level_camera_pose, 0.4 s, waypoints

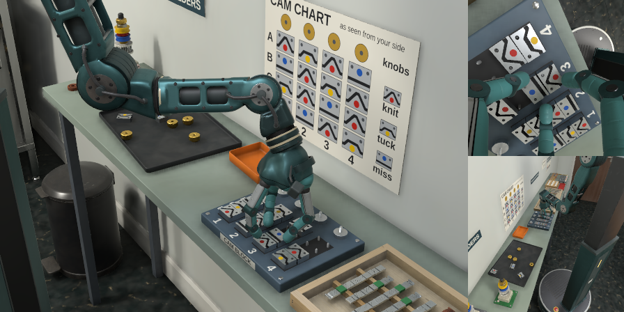R 60 675 908, -20 97 -15, -89 -12 44, 46, tips 0 -32 152, 26 15 152, -27 16 152. Base. Camera 729, -1 50 87, 100 1 0
R515669477480597485411488544046t500500500i500500500m500500500 B500500500

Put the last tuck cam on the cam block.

R512664484476596484411485543047i501501501m500500501
